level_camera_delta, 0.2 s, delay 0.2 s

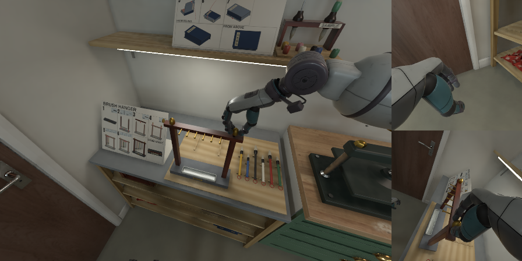R 146 370 382, 0 100 -1, -89 0 46, 14, tips 21 41 153, 30 77 154, 5 75 154. L -329 1172 74, -1 97 25, 97 7 -22, 40, tips 21 -27 153, 30 -88 154, 6 -88 155. Base. Camera 1537, 0 70 72, 100 0 0

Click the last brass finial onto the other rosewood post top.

R500508500500500500486t501508498i500494498m500497499 L500500500500500500499t500500500i500500500m500500500 B500500500
